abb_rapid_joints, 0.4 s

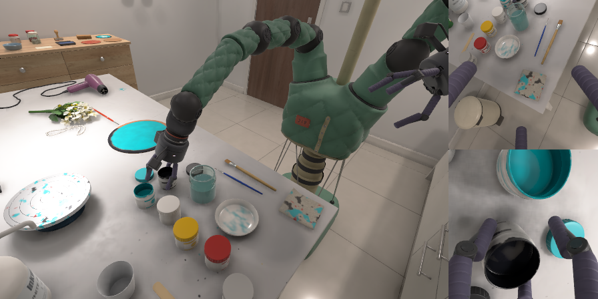R joints -1 77 3 38 -41 48 141, 808 -177 31, 33 -18 -93, 82 -44 37, 63. L joints 23 -10 21 116 51 41 74, 473 227 319, 52 -58 -63, -69 -72 10, 102. Torso joints 199. Camera 1029 281 497, -60 -55 -59, -70 71 5
T_ROB_R: MoveAbsJ [-1.2,77.5,3.5,37.7,-41.4,48.1,140.7], vmax, fine, tool0;
T_ROB_R: g_MoveTo 62.5;
T_ROB_L: MoveAbsJ [22.9,-9.5,20.6,116.3,50.8,40.9,73.8], vmax, fine, tool0;
T_ROB_L: g_MoveTo 102.0;
Set_torso [198.7];

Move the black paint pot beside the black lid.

T_ROB_R: MoveAbsJ [-1.2,76.5,4.0,38.5,-41.7,47.8,141.1], vmax, fine, tool0;
T_ROB_R: g_MoveTo 36.4;
